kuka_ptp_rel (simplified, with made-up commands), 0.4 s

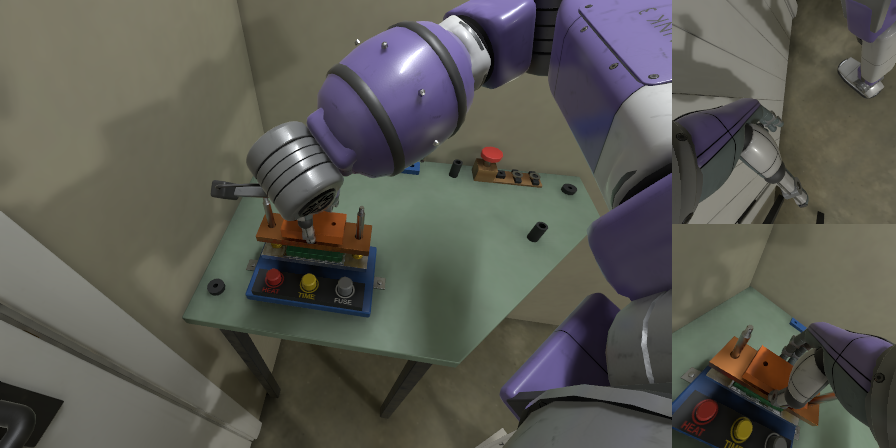R joints 128 48 -119 132 53 -94 132, 434 -209 926, 0 -1 -100, 71 -70 0, 44, tips 15 17 124, 23 76 125, 6 76 125, -10 43 56. L joints 2 14 -7 37 -1 -15 10, -34 331 403, -62 17 -76, -78 -7 62, 96, tips 15 12 123, 21 -106 124, 4 -106 125, -13 -107 122. Torso joints 430. Base. Head -36 50. Camera 149 -45 1308, 52 -38 -77, -59 -81 0

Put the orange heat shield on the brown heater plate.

R: PTP_REL {A1 -0.44, A2 -0.05, A3 -0.19, A4 -0.17, A5 -0.50, A6 0.17, A7 0.16}
R: GRIP(30.5)
R: SET_thumb({thumb_x -1.8, thumb_y -17.7, thumb_z 5.0})
R: SET_index({index_x 1.0, index_y 8.1, index_z 2.0})
R: SET_middle({middle_x 0.4, middle_y 8.0, middle_z 3.0})
